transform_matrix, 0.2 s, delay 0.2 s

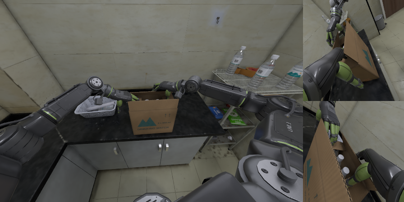R 543 -286 1050, 32 20 -93, 80 47 37, 96, tips 18 -12 123, 19 103 125, 4 106 125, -12 107 122, -28 101 104. L 537 -83 1024, -2 -14 -99, 14 98 -15, 96, tips 15 12 123, 21 -106 124, 4 -110 125, -13 -107 122, -27 -101 104. Base. Head -23 41. Camera 102 -37 1444, 70 -30 -65, -40 -92 0
right matrix: -0.508 0.802 0.315 0.543 0.861 0.468 0.197 -0.286 0.010 0.371 -0.928 1.050; gripper: 0.096; thumb: 0.018 -0.012 0.123; index: 0.019 0.103 0.125; middle: 0.004 0.106 0.125; ring: -0.012 0.107 0.122; little: -0.028 0.101 0.104
left matrix: -0.990 0.139 -0.015 0.537 0.139 0.980 -0.145 -0.083 -0.005 -0.145 -0.989 1.024; gripper: 0.096; thumb: 0.015 0.012 0.123; index: 0.021 -0.106 0.124; middle: 0.004 -0.110 0.125; ring: -0.013 -0.107 0.122; little: -0.027 -0.101 0.104
base: 0.000 0.000 0.000
head: -0.409 0.708

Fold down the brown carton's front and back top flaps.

right matrix: -0.689 0.700 0.187 0.536 0.725 0.661 0.195 -0.272 0.013 0.270 -0.963 1.040; thumb: 0.014 -0.014 0.123; index: 0.024 0.103 0.125; ring: -0.013 0.107 0.122; little: -0.028 0.104 0.103
left matrix: -0.990 0.141 -0.016 0.537 0.142 0.980 -0.138 -0.082 -0.003 -0.139 -0.990 1.022; middle: 0.004 -0.103 0.126; little: -0.028 -0.104 0.102
head: -0.407 0.708
